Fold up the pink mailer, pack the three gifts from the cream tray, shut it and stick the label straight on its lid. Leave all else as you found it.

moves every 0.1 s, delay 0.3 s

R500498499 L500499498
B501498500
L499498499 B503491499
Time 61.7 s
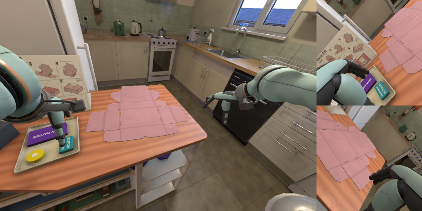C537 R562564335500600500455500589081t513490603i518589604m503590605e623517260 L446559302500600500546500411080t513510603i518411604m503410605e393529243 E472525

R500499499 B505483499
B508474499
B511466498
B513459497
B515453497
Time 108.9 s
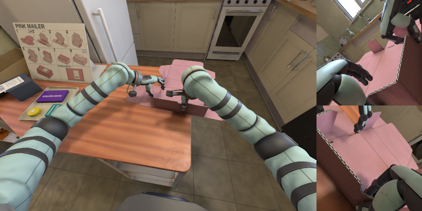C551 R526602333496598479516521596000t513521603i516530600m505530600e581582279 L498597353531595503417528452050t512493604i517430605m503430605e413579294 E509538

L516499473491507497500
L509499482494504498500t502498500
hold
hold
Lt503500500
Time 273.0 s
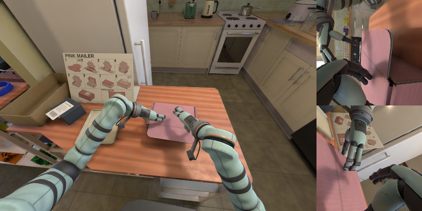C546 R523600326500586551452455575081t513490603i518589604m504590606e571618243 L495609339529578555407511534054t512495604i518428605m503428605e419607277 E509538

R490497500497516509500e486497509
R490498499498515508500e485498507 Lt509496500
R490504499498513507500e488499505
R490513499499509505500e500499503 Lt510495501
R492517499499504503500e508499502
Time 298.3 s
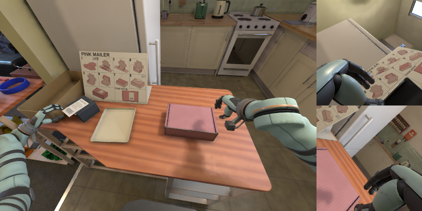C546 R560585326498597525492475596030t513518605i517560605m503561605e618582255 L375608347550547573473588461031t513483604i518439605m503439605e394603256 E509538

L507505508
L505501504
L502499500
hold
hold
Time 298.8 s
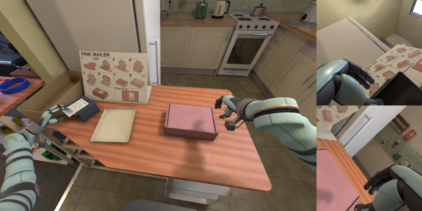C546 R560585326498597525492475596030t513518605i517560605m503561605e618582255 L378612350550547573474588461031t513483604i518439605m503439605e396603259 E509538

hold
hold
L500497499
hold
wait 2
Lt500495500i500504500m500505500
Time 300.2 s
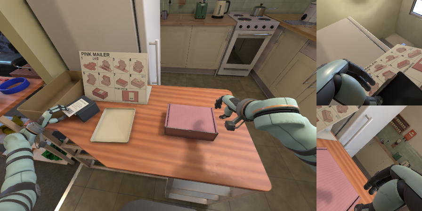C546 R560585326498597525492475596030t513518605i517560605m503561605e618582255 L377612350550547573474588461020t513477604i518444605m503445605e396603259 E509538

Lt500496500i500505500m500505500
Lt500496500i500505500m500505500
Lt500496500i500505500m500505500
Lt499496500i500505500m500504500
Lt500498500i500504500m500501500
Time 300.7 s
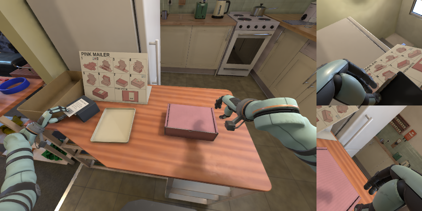C546 R560585326498597525492475596030t513518605i517560605m503561605e618582255 L378612350550547573474588461006t513471604i518452605m503454605e396603259 E509538

Lt500496498i500502498m500502498
Lt501492497i500504498m501504498
Lt501489496i499505497m501505497
hold
Li499506498
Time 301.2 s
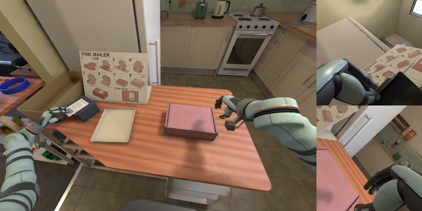C546 R560585326498597525492475596030t513518605i517560605m503561605e618582255 L377612350550547573474588461000t513469604i518456605m503456606e396603259 E509538

hold
hold
hold
hold
hold
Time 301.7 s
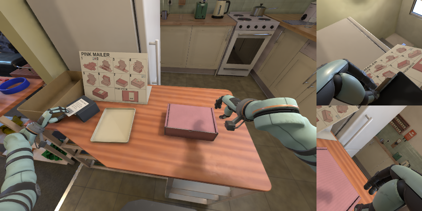C546 R560585326498597525492475596030t513518605i517560605m503561605e618582255 L377612350550547573474589461000t513467604i517457605m504456605e396603259 E509538

hold
L500496499
L500492499
L501486499
L500481498
L500475497
L500469498
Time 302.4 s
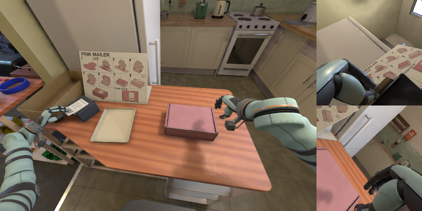C546 R560585326498597525492475596030t513518605i517560605m503561605e618582254 L378609350550547573474588461000t513466604i517457605m504457605e396603258 E509538

L501466499
L501466499
L501466499
L501465499
L500473499
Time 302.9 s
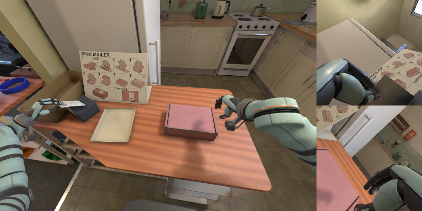C546 R560585326498597525492475596030t513518605i517560605m503561605e618582255 L377594350550547573474588461000t513466604i517457605m504457605e393602255 E509538

L501487499
hold
hold
hold
Le496497496
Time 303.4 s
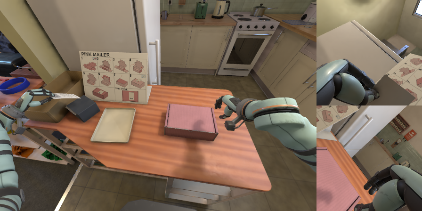C546 R560585326498597525492475596030t513518605i517560605m503561605e618582255 L378583350550547573474588461000t513466604i517457605m504457605e390599255 E509538

L500498498e488491489
Le483487486
Le483484486
hold
L501499499e496495497
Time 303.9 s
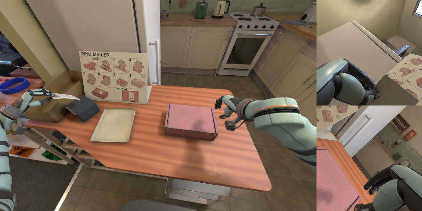C546 R560585326498597525492475596030t513518605i517560605m503561605e618582255 L377583350550547573474588461000t513466604i517457605m504457605e385596251 E509538

hold
hold
hold
hold
L501497499e514513511
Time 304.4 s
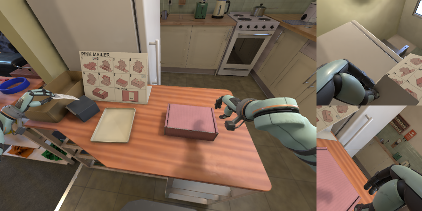C546 R560585326498597525492475596030t513518605i517560605m503561605e618582255 L377584350550547573474588461000t513466604i517457605m504457605e382593248 E509538

Le527523523
Le533523531
L501498499e535517535
Le534510539
L501497499e533502541
Le531495543
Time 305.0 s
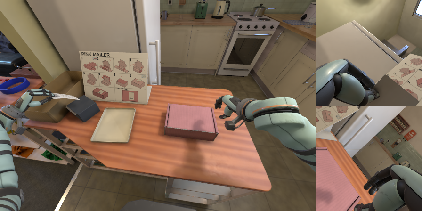C546 R560585326498597525492475596030t513518605i517560605m503561605e618582255 L377583350550547573474589461000t513466604i517457605m504457605e396602261 E509538

Le529488544
L500498499500500501500e525481542
L500497499e520475540
Le516470536
Le511471529
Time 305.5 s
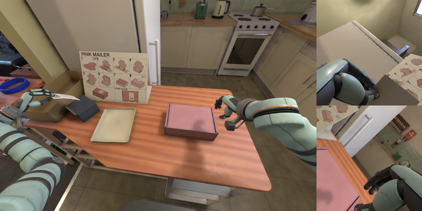C546 R560585326498597525492475596030t513518605i517560605m503561605e618582255 L377584350550546573475589461000t513466604i517457605m504457605e412598283 E509538

hold
hold
hold
Le501496503
Le502492506
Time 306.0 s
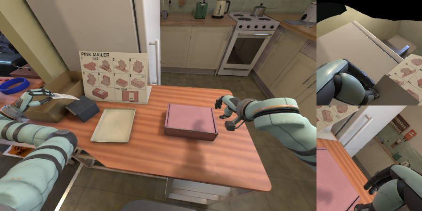C546 R560585326498597525492475596030t513518605i517560605m503561605e618582254 L377583350550546573475589461000t513466604i517457605m504457605e417588295 E509538

Le502490508
hold
hold
hold
hold
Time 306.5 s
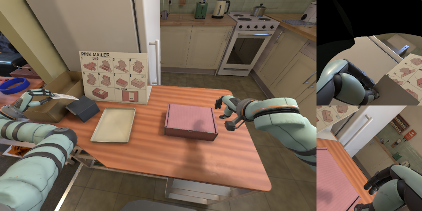C546 R560585326498597525492475596030t513518605i517560605m503561605e618582254 L377583350550547573474588461000t513466604i517457605m504457605e417586297 E509538

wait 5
L499494498
L496485496499499501500
L493473495498498501500
L493462496497496501500e494496500
L496456499497492502500e498497500
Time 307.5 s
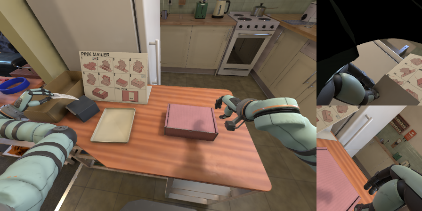C546 R560585326498597525492475596030t513518605i517560605m503561605e618582254 L377582350550547573474588461000t513466604i517457605m504457605e417585297 E509538

L501454503497489502500e503499502
L507453506497487502500e506502501
L514455510497485502500e506508498
L519458513497484501500e503513493
L525461515497484501500e496517486
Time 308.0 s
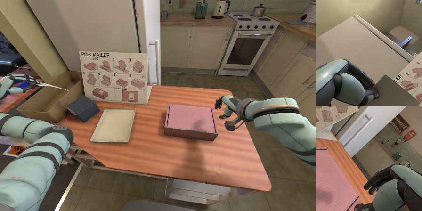C546 R560585326498597525492475596030t513518605i517560605m503561605e618582254 L374561350537554575477584451000t513466604i517457605m504457605e416585297 E509538

L531464517497484501500e486516480
L538469518498486500500e475511476
L545475518498489500500e466502476
L551481517497492500500e461489479
L558488515497495500500e459476483
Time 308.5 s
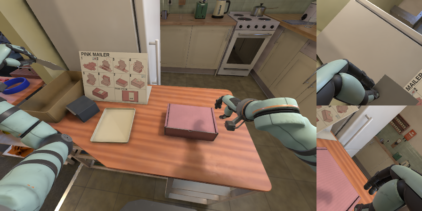C546 R560585326498597525492475596030t513518605i517560605m503561605e618582254 L386540359512561578491579439000t513466604i517457605m504457605e409591288 E509538

L564495511497499500500e462467488
L567503506496503500500e468460494
L567508498496506500500e475457497
L567515489496509500500t502493497i500506497m500503499e481459499
L567525479495513500500e486466498
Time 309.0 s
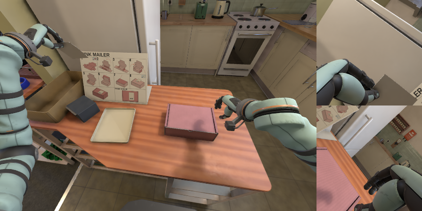C546 R560585326498597525492475596030t513518605i517560605m503561605e618582254 L413533367502566575497575434000t513466604i517457605m504457605e392582281 E509538

L565541468494517500500e489478494
L560556457494521501500e487489486
L546561454495521501500e487497481
L529550459496518501500e487500480
L516535469496514500500e491499484
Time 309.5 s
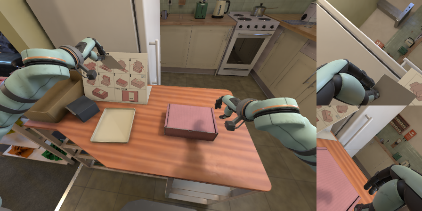C546 R560585326498597525492475596030t513518605i517560605m503561605e617582254 L450546360515572568484570430000t514466603i518457605m504457605e382563279 E509538

L508522479497509500500e494498489
L504511489e497499495
L502503496499502500500e499499499
hold
hold
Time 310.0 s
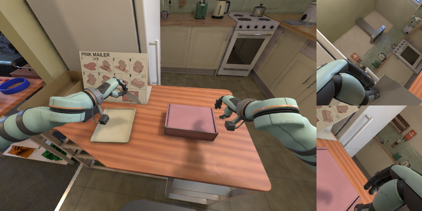C546 R560585326498597525492474596030t513518605i517560605m503561605e618582255 L466571341532576556463565433000t514466603i518457605m504457605e376562271 E509538

R501499505500492500500t500502500i500499500m500499500 L521503498503498500500
R502499512501485501500t500506500i500495500m500495500 L542508497505495499500
R504500515501483501500 L551508497506495499500
R504500515501482501500t500505500i500495500m500495500 L552508496506495499500
R503499514501482501500t500505500i500495500m500495500 L550508495506494499500e559542521
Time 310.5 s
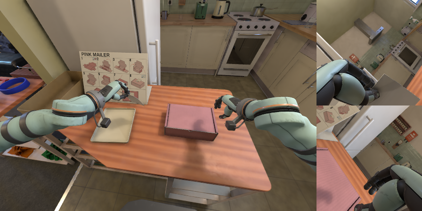C546 R560586328497597525487475596029t513518605i517560605m503561605e618582254 L470573340532576557463565434000t514466603i518457605m504457605e379567273 E509538

R502499513502482501500t500505500i500495500m500495500 L549508495506495499500e559534516
R502499513502482501500t500505500i500495500m500495500 L549508495506495498500e558529510
R502499514501482500500t500505500i500495500m500495500 L549509495506495498500e557523506
R502499515501482500500t500505500i500495500m500495500 L549508496506495499500e554516503
R502500515501483501500t500505500i500494500m500495500 L549509496506495499500e552511501
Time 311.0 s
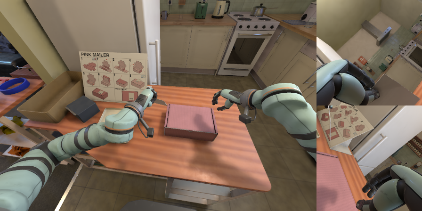C546 R561586337486596524453472584012t513527605i517552605m503552605e618581254 L500579339526568569472574439000t514466603i518457605m504457605e417597288 E509538

R502499514501483501500t500506500i500494500m500495500 L548509496506495498500e550506499
R501499514502482500500i500495500m500495500 L548509496506495498500e549503498
R501499514502482500500t500509497i500493498m500497499 L548509496506495498500e549500496
R501499513501484501500t502521491i499485494m501493497 L544508497506496499500e545497495
R500499508501490500500t501516494i499489496m501495498 L526504498503498499500t501493498i500505498m500504498e527496497
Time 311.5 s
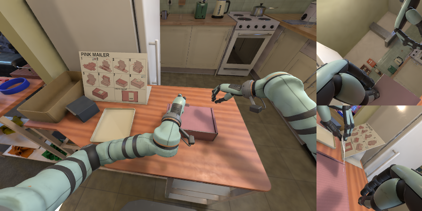C546 R562587345477596519428470563000t513534605i518545606m503545605e613579262 L528584337520558579480581445000t514466603i518457605m504457605e446603288 E509538

Rt502512496i500492497m500497499 L507501499
Rt502505498i502497499m500499500
Rt501501499i501500500m499500500
R499498499t501501499
Rt501503499
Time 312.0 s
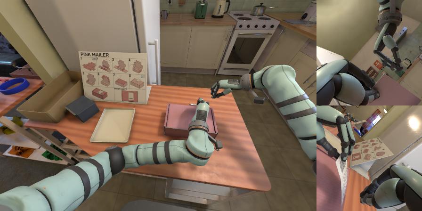C546 R562587350473595515418469547000t511537605i517541605m504542605e609577268 L543587336516553583484585449000t514466604i518457605m504458605e459602286 E509538

Rt501504499i500499500m500499500 L498499501
R498498499 L497499501
hold
hold
Rm501499499
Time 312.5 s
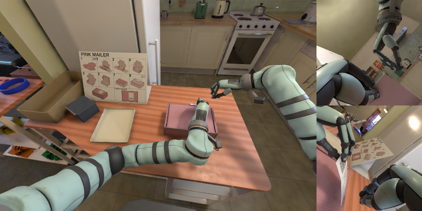C546 R562587350473595516418469548000t512535604i518542606m503542605e609577268 L543587337516553583484585449000t514466604i518457605m504458605e458602286 E509538

L499499500
hold
hold
Rt500504499
hold
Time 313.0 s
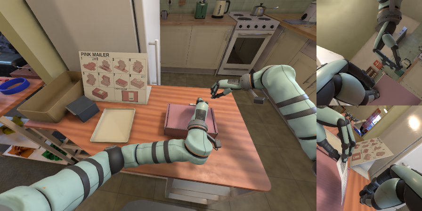C546 R562587350473595516418469548000t512536604i518543606m504542605e609577268 L542587337516553583484585449000t514466604i518457605m504458605e458602286 E509538

hold
hold
hold
Rt501503499
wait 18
Rt500504499
Li499504499
hold
Rt501503499
hold
hold
hold
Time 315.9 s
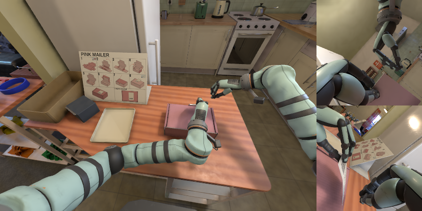C546 R562587350473595516418469548000t512536605i519543606m504542605e609577268 L542587337516553583484585449000t514466604i518457605m504458605e458602286 E509538

hold
hold
hold
hold
hold
Rt500504499
hold
hold
Rt501503499 Li499505497
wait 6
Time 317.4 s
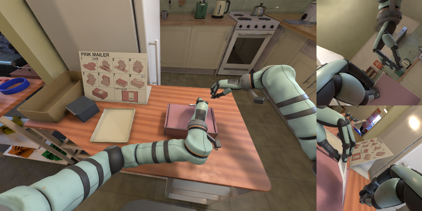C546 R562587350473595516418469548000t512536605i519543606m504542605e609577268 L542587337516553583484585449000t514466604i517457605m504458605e458602286 E509538

hold
hold
hold
hold
hold
hold
hold
hold
hold
hold
Lt500493498
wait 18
R497500500 L499500499
R490504500 L499511499499498502500
R482508501 L499522499497496504500
R478510501500499500500 L499524496494497504500
R477511501 L498522494492498503500
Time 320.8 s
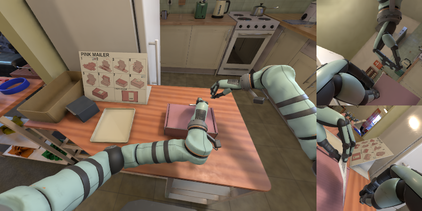C546 R562587350473595516418469548000t512536605i519543606m504542605e609577268 L542588337516553583484585449000t514466604i517456605m504458605e458602286 E509538

R477511501 L497520492491499502500t499493497e502505492
R478511501 L498518490489500502500e501505493
R478511501500499500500 L498516491488500502500
R479509501 L498513493489500502500
R487505500 L498508496
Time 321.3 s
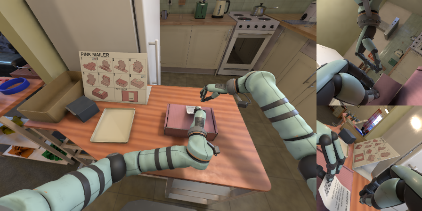C546 R551593351473595515417469547000t512536605i519543606m504542605e604581270 L542601335509563577482577439000t513466604i517456605m504458605e460606281 E509538

L499501498498500500500
hold
hold
hold
hold
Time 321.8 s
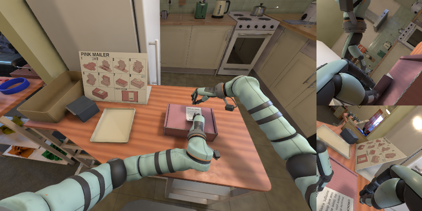C546 R543598352473595515417469546000t512536605i519543606m504542605e600584272 L542607332507574567480566428000t513466604i517457604m504458605e461608277 E509538

hold
hold
hold
hold
hold
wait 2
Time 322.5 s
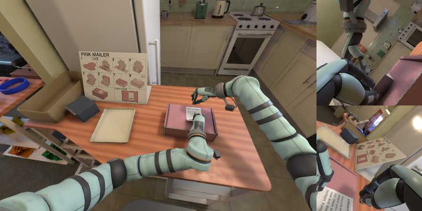C546 R543598352473595515417469546000t512536605i518543606m504542605e600584272 L542607332507574567480566428000t513466604i517457604m504458605e461608277 E509538

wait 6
Rt501504499i499497499
hold
hold
Rt500503499
hold
Ri500498499
hold
Rt501504499i500497499
Rt501505498 L498498498
L497496496502501500500
Rt501504499 L497495495503502500500
L497496495502503499500
L497498496
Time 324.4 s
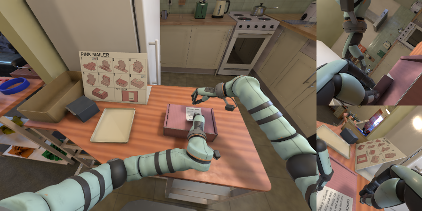C546 R543598352473595515417469546000t512536604i519543606m504542605e600584272 L541607331507573567479567429000t513466604i517457604m504458605e460608277 E509538

Rt500503499 L498500497499501500500
Ri499498499 L499501498
L499501499
Ri500497499
Rt501504498i500497499
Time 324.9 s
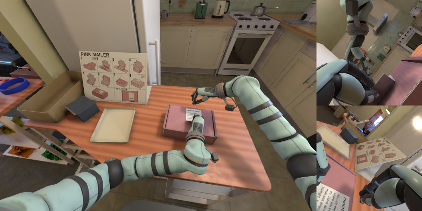C546 R543598352473595515417469546000t512536605i518543606m504542605e600584272 L541607330510573568477568430000t513466603i517457604m504458605e458608278 E509538

hold
hold
R498507494500502500500
R497516490500504500500
R498518491
